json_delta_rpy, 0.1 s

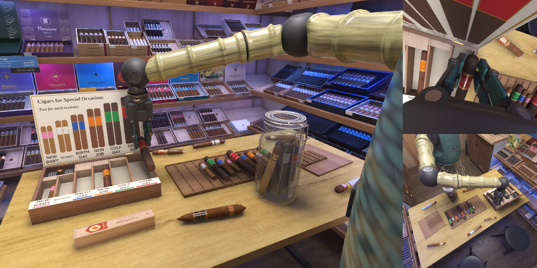R 880 -133 866, 15 -7 -99, -31 -95 2, 29. Base. Camera 156 228 1189, 70 -62 -36, -66 -76 1

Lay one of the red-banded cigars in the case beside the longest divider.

{"arm": {"position": {"x": 0.5, "y": 0.6, "z": -1.2}, "grip": 0.21}}
